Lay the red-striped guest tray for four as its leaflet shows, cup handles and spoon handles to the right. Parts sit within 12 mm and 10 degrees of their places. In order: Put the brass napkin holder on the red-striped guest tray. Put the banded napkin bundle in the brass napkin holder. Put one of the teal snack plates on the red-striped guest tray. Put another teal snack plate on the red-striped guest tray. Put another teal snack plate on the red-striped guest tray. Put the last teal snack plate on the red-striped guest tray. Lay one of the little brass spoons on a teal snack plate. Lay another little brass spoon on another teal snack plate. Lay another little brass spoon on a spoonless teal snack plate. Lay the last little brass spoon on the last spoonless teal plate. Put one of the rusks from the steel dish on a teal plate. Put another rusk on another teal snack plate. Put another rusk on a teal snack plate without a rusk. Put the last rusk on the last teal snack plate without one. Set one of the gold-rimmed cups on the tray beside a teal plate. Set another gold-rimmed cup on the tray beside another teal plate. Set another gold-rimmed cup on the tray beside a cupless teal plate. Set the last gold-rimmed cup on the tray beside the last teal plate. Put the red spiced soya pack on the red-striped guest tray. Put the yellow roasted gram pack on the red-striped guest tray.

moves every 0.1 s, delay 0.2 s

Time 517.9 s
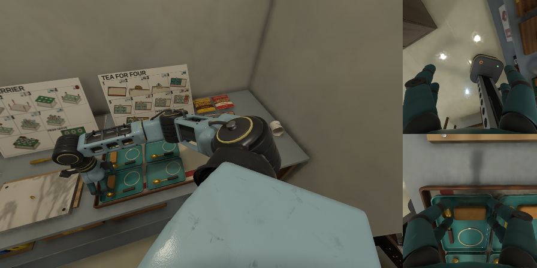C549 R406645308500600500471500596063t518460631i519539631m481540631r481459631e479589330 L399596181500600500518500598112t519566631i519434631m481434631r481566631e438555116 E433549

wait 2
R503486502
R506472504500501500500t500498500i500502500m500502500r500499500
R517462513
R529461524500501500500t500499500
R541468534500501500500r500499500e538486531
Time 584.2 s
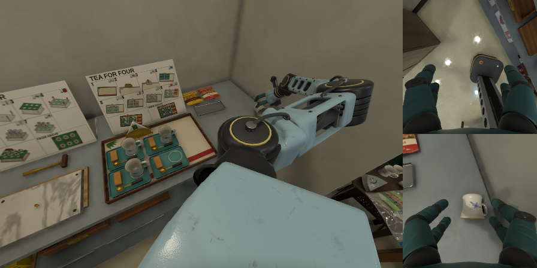C549 R587630417489582556598501518071t518456631i519544631m481544631r481456631e578556317 L399596181500600500518500598112t519566631i519434631m481434631r481566631e436556116 E433549

hold
hold
hold
hold
hold
R498499499
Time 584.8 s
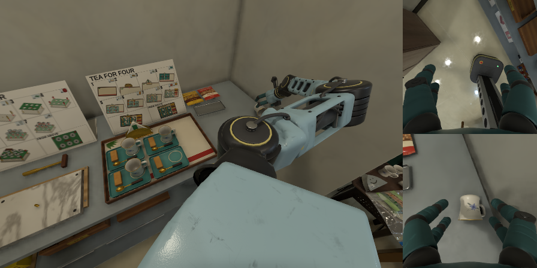C549 R587630417491582557599500516071t518456631i519544631m481544631r481456631e578556317 L399596181500600500518500598112t519566631i519434631m481434631r481566631e436556116 E433549

hold
hold
R500499500
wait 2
R500506503
R499513506
R499519506
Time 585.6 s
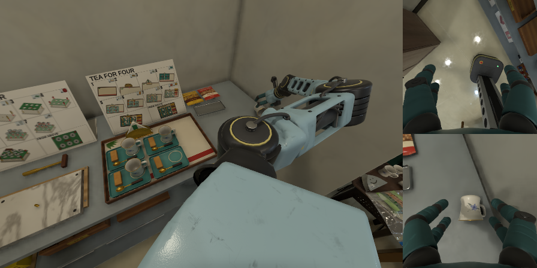C549 R587630418491582557599500516071t518456631i519544631m481544631r481456631e578556317 L399596181500600500518500598112t519566631i519434631m481434631r481566631e436556116 E433549

R500521504
R500522501
R500521500
R500519499
R500516499
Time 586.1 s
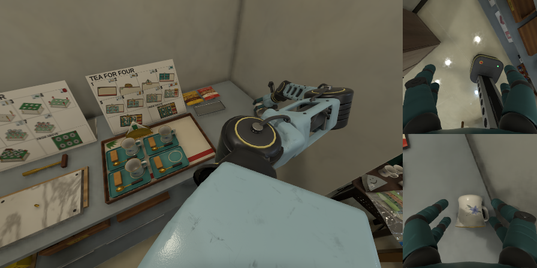C549 R587639420490582557599500516071t518456631i519544631m481544631r481456631e576562320 L399596181500600500518500598112t519566631i519434631m481434631r481566631e436556116 E433549

R500510499
hold
R500500500500499500500
Rt500507500i500494500m500494500r500506500
Rt500513500i500488500m500488500r500512500
